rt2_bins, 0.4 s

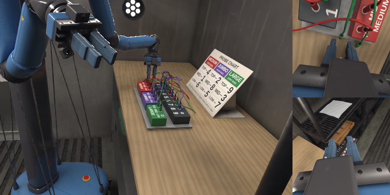R 523 -353 454, 89 -28 -37, -30 -95 0, 27. L 308 527 78, 15 -32 -94, -79 -61 8, 24. Base. Camera 753 -704 581, -32 84 -44, 91 40 10

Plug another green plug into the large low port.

0 128 128 128 128 128 128 182 131 120 101 134 134 130 199 128 128 128
